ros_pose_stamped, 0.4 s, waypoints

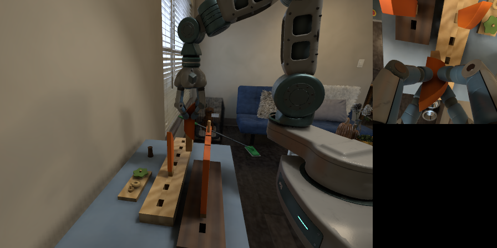R 419 -239 222, 0 -1 -100, 79 -62 1, 17, tips 0 -18 156, 19 0 156, 0 19 157, -19 0 156. Base. Camera 374 371 405, 9 -94 -34, -100 -10 1
pose: {position: {x: 0.4191, y: -0.2385, z: 0.2218}, orientation: {x: 0.899, y: 0.438, z: -0.002, w: 0.006}}
gripper: {position: 0.0171}
thumb: {thumb_x: 0.0000, thumb_y: -0.0175, thumb_z: 0.1562}
index: {index_x: 0.0185, index_y: 0.0000, index_z: 0.1559}
middle: {middle_x: 0.0000, middle_y: 0.0186, middle_z: 0.1565}
ring: {ring_x: -0.0194, ring_y: 0.0000, ring_z: 0.1564}
base: {forward: 0.0000, left: 0.0000, turn_left: 0.000}

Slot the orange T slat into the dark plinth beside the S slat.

pose: {position: {x: 0.4026, y: -0.2258, z: 0.2221}, orientation: {x: 0.967, y: 0.254, z: -0.005, w: 0.005}}
gripper: {position: 0.0026}
thumb: {thumb_x: 0.0000, thumb_y: 0.0052, thumb_z: 0.1428}
index: {index_x: -0.0133, index_y: 0.0000, index_z: 0.1341}
middle: {middle_x: -0.0010, middle_y: -0.0154, middle_z: 0.1326}
ring: {ring_x: 0.0145, ring_y: 0.0000, ring_z: 0.1325}
base: {forward: 0.0002, left: 0.0000, turn_left: 0.000}
